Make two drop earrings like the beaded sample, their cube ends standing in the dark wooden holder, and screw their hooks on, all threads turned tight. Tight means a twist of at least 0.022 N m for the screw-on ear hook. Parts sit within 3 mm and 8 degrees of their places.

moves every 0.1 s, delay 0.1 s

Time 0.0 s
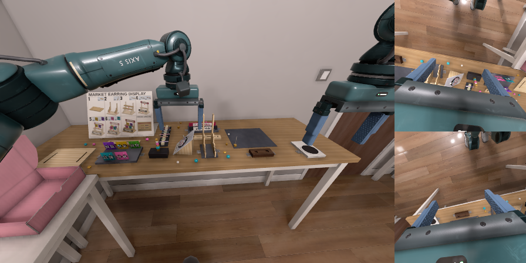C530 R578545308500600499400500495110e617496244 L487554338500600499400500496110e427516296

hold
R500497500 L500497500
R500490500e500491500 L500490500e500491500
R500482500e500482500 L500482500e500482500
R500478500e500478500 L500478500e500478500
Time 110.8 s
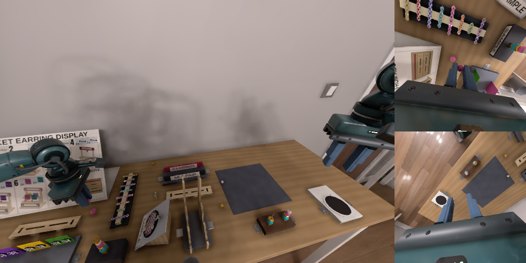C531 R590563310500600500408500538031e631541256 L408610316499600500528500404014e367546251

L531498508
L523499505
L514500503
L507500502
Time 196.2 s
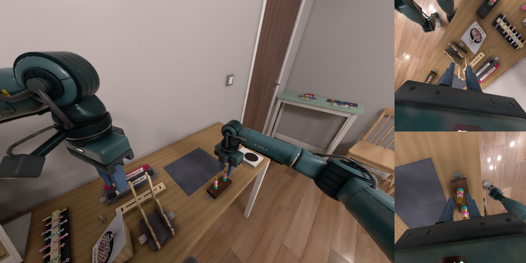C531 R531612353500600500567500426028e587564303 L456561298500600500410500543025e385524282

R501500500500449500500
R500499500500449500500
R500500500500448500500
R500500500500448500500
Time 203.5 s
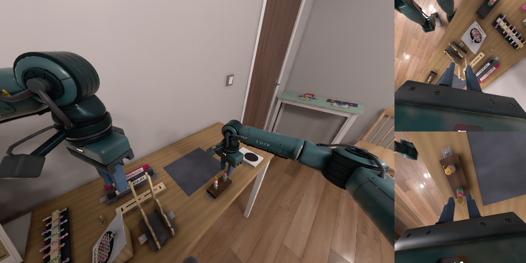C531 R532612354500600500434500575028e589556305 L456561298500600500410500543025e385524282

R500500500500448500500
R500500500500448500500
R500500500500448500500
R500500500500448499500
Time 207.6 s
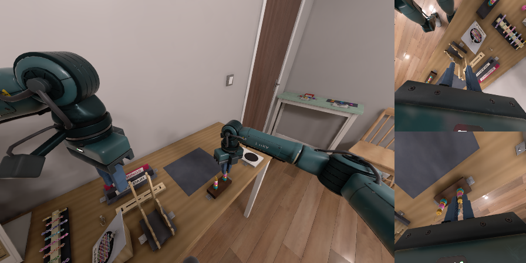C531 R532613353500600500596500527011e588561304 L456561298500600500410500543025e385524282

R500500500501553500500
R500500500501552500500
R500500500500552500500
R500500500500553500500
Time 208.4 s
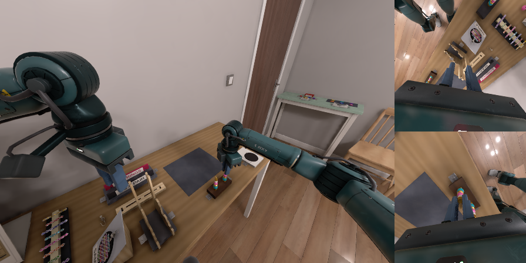C531 R532613354500600500526500403011e587566303 L456561298500600500410500543025e385524282

R500500500500552500500
R500500500500549500500
R500500500499531500500
hold
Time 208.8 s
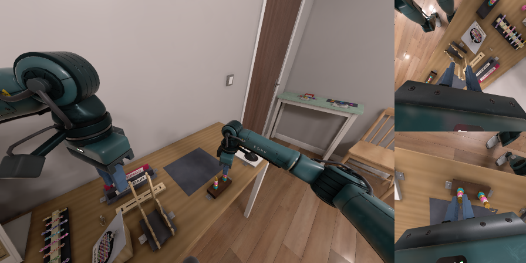C531 R532613353500600500455500411011e586569302 L456561298500600500410500543025e385524282

hold
R500500500500500500500
hold
R500500500500500500517
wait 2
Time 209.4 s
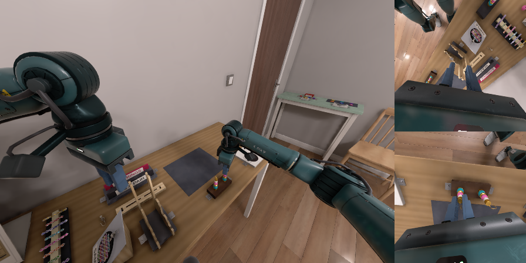C531 R531613354500600500452500413012e585569302 L456561298500600500410500543025e385524282

hold
R500500500500496500500
R500500500500478500500
R500500500500459500500
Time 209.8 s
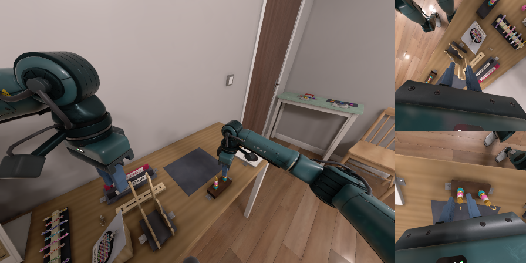C531 R531613353500600500454500411028e585569302 L456561298500600500410500543025e385524282

R500500500500450500500
R500500499500448500500
R500500500500448500500
R500500500500448499500
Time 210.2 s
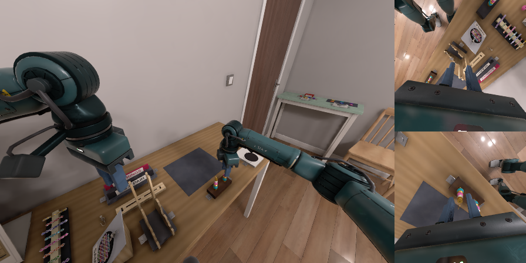C531 R531613353500600500521500402028e587566303 L456561298500600500410500543025e385524282

R500500500500448500500
R500500500500448500500
R501500500500448500500
R501500500500448500500
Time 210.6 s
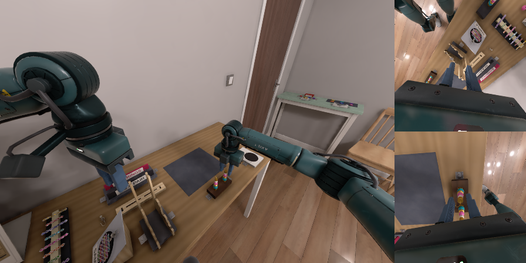C531 R531613353500600500578500438028e587564303 L456561298500600500410500543025e385524282

R500499500501448500500
R500500500500448500500
R500500500500448500500
R500500500500448500500
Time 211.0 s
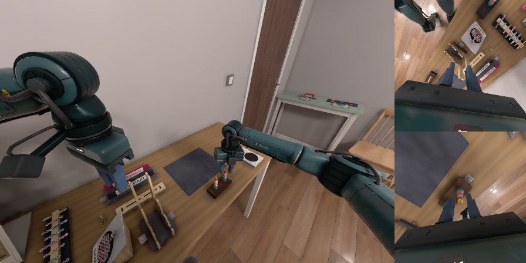C531 R532613353500600500598500521028e588561304 L456561298500600500410500543025e385524282

R500500500500448500500
R500500500500448499500
R500500500500448499500
R500500500500448500500
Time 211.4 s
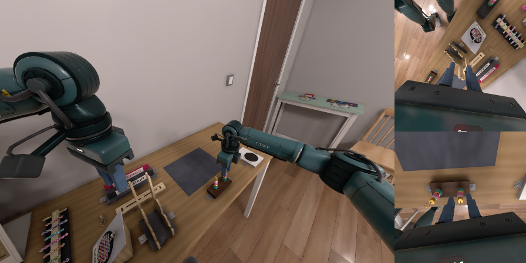C531 R532613353500600500554500584028e588559304 L456561298500600500410500543025e385524282

R500500501500448500500
R500500501500448500500
R500500500500448500500
R500500500500448500500
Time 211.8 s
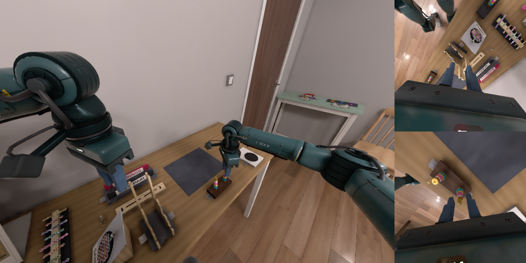C531 R532613354500600500478500598028e589557305 L456561298500600500410500543025e385524282

R500500500500448500500
R500500500500448499500
R500500500500448499500
R499500500500448500500
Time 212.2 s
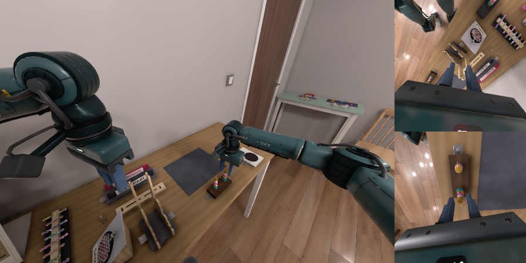C531 R532613354500600500415500553028e589556305 L456561298500600500410500543025e385524282

R500500500500448500500
R500500500500448499500
R499500500500448499500
R499500500499451500500
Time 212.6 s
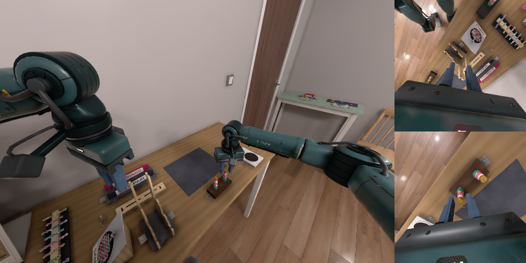C531 R532613354500600500402500478028e589554305 L456561298500600500410500543025e385524282

R500500500499469500500
hold
hold
hold
